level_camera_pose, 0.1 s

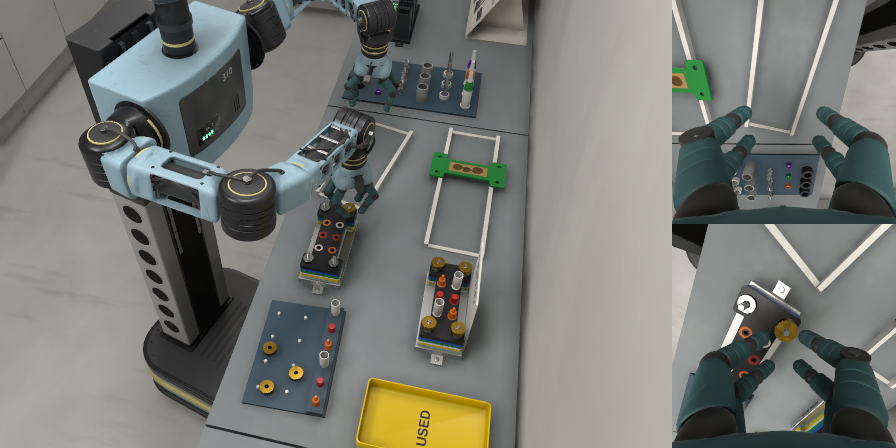R 38 1010 940, 0 100 0, 94 0 33, 29, tips 18 -23 131, 19 23 131, -19 18 130, -19 -18 130. L 91 944 1228, 0 100 0, -97 0 22, 67, tips 19 41 131, 19 -41 131, -19 -41 131, -19 41 131. Base. Camera 1115, 0 75 66, 100 -1 0
R510753485500600500594500533029t500500500i500500500m500500500r500500500 L523736557500600500403500522067t500500500i500500500m500500500r500500500 B500500500

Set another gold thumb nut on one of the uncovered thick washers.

R508745482500600500586500550030m500505501r500495501 L523736557500600500403500522068i500499500r500501500
